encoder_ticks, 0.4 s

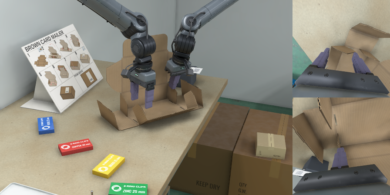R joints 52 26 -106 90 -40 -49 137, 390 -90 885, 32 1 -95, -3 100 0, 0. L joints 67 28 -126 109 -49 -37 81, 263 145 917, 4 0 -100, 99 11 4, 73. Torso joints 658. Base. Camera -870 853 1517, 77 -50 -40, -54 -84 1
2634,2339,844,3075,1593,1493,3604,0,2805,2368,610,3293,1494,1632,2973,73,658,0,0,2048

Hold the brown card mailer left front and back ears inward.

2632,2337,839,3064,1602,1498,3598,0,2771,2373,609,3249,1560,1596,2825,73,659,0,0,2048
